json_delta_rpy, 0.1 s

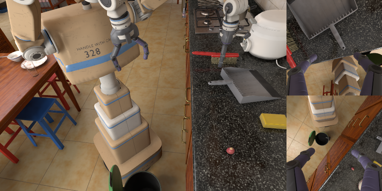R 362 4 1207, -6 14 -99, 21 97 12, 91, tips 0 -56 146, 0 51 147. L 443 449 1066, -1 0 -100, 53 -85 0, 91, tips 0 56 146, 0 -51 147. Camera 852 -250 1557, -63 36 -69, 57 81 -10

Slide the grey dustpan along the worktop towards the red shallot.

{"right": {"position": {"x": 6.0, "y": -0.2, "z": -2.6}, "rotation": {"roll": 2.8, "pitch": 1.4, "yaw": -4.3}, "grip": 0.58, "thumb": {"thumb_x": 0.0, "thumb_y": 2.4, "thumb_z": 0.1}, "index": {"index_x": 0.0, "index_y": -3.6, "index_z": 0.2}}, "left": {"position": {"x": 15.4, "y": 11.3, "z": -14.8}, "rotation": {"roll": 0.0, "pitch": 0.2, "yaw": 7.4}, "grip": 0.59, "thumb": {"thumb_x": 0.0, "thumb_y": -2.5, "thumb_z": 0.0}, "index": {"index_x": 0.0, "index_y": 3.1, "index_z": -0.1}}}
